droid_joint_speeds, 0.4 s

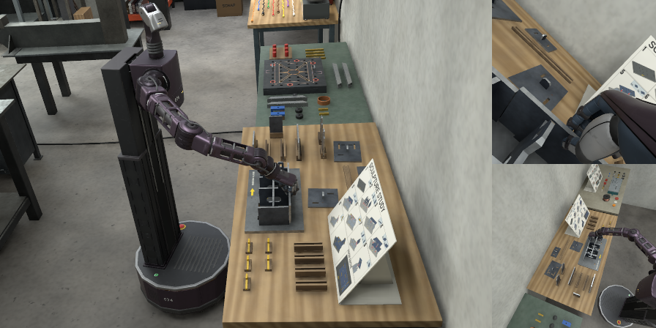R joints 74 45 -96 56 93 -29 -4, 648 -305 99, 6 2 -100, 97 22 6, 0, tips 13 33 103, 19 46 105, 5 46 105, -8 34 52, -17 32 46. Torso joints 772. Base. Camera 935 -1778 1246, -24 79 -56, 97 24 -7

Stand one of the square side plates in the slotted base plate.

[-0.08, -0.03, 0.05, -0.07, 0.04, 0.04, -0.11, 1.00, 0.000, 0.000, 0.000, 0.000, 0.000, 0.000, 0.000, 0.000, 0.000, 0.000, 0.000, 0.000, 0.000, 0.000, 0.000, 0.001, 0.000, 0.000, 0.000]
